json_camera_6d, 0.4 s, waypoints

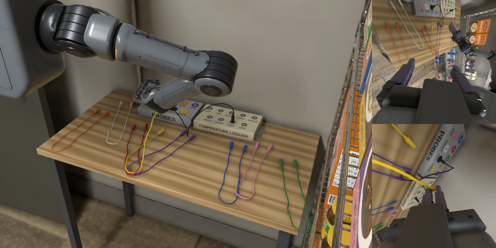R -56 -82 1380, 31 12 94, -45 -85 26, 12. L -490 -303 1341, 69 71 15, 47 -28 -84, 94. Base. Camera 844, 0 -84 -54
{"right": {"position": [-0.056, -0.082, 1.380], "rotation": [-0.836, 0.505, 0.215, -0.450, -0.855, 0.258], "gripper": 0.012}, "left": {"position": [-0.490, -0.303, 1.341], "rotation": [0.552, -0.645, 0.529, 0.473, -0.280, -0.835], "gripper": 0.094}, "base": [0.000, 0.000, 0.000]}

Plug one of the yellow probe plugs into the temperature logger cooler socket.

{"right": {"position": [0.020, -0.115, 1.378], "rotation": [-0.962, 0.008, 0.274, 0.047, -0.980, 0.195], "gripper": 0.001}, "left": {"position": [-0.490, -0.303, 1.341], "rotation": [0.553, -0.644, 0.529, 0.474, -0.279, -0.835], "gripper": 0.094}, "base": [0.000, 0.000, 0.000]}
